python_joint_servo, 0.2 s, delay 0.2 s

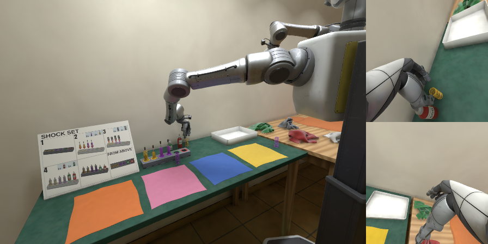R joints 106 41 -65 99 -104 94 -101, 561 31 498, 0 0 -100, 100 0 0, 104, tips 9 -10 133, 25 112 135, 7 113 135, -11 113 131. L joints 40 81 -80 71 -29 23 110, 598 558 85, 0 0 -100, -92 40 0, 37, tips 14 -24 134, 26 -77 135, 7 -77 136, -11 -43 71. Torso joints 795. Base. Camera -537 626 482, 97 -4 -25, -6 -100 -6
right.servo_j([1.847, 0.710, -1.143, 1.720, -1.813, 1.648, -1.759])
right.gripper.move(0.104)
right.move_thumb(0.009, -0.010, 0.133)
right.move_index(0.025, 0.112, 0.135)
right.move_middle(0.007, 0.113, 0.135)
right.move_ring(-0.011, 0.113, 0.131)
left.servo_j([0.701, 1.413, -1.400, 1.236, -0.510, 0.409, 1.916])
left.gripper.move(0.037)
left.move_thumb(0.014, -0.024, 0.134)
left.move_index(0.026, -0.077, 0.135)
left.move_middle(0.007, -0.077, 0.136)
left.move_ring(-0.011, -0.043, 0.071)
torso.move(0.795)
base.move(0.000, 0.000, 0.000)

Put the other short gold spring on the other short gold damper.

right.servo_j([1.847, 0.709, -1.143, 1.718, -1.814, 1.648, -1.760])
left.servo_j([0.684, 1.399, -1.389, 1.225, -0.502, 0.403, 1.898])
left.gripper.move(0.038)
left.move_thumb(0.014, -0.023, 0.134)
left.move_middle(0.007, -0.078, 0.136)
